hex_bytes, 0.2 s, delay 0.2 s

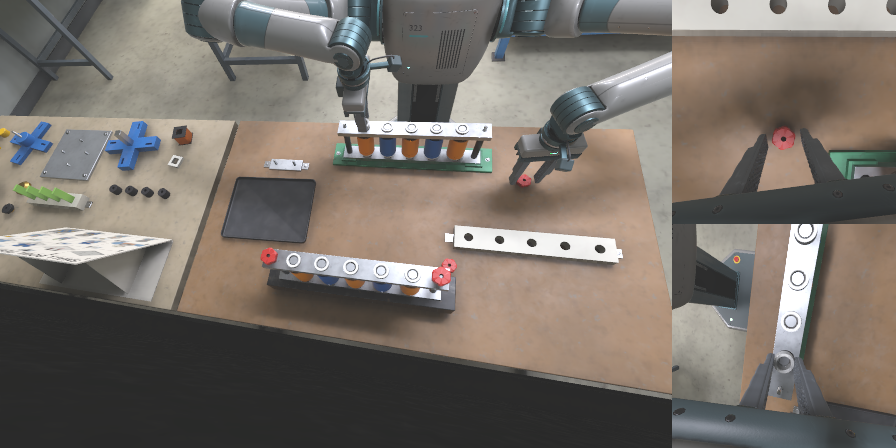R -36 677 581, 3 99 14, -16 14 -98, 31. L 389 815 446, 0 100 0, -100 0 1, 52. Base. Camera 844, -15 91 39, 99 16 0

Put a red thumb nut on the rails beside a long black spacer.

7F78138027D47F5801FFF7FF7FE806800800800E40800800800
